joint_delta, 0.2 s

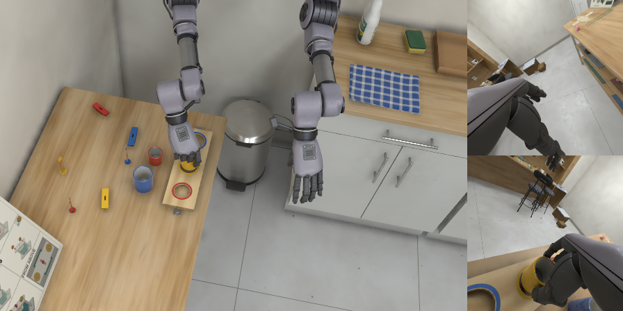R joints -5 0 83 17 -44 -27, 427 -237 67, 0 0 -100, 95 33 0, 31, tips 15 14 124, 23 74 125, 5 45 63, -12 43 56, -28 40 51. L joints 27 -13 63 164 54 -172, 621 29 202, 0 0 -100, -100 0 0, 96, tips 15 12 123, 26 -105 124, 5 -106 125, -16 -106 122, -40 -102 103. Torso joints 714. Base. Camera 1383 -379 1452, -56 16 -81, 15 98 10

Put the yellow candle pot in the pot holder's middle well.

R504503481508514493485t503519497i499483496m500500500r500500500l500499501 B500500500
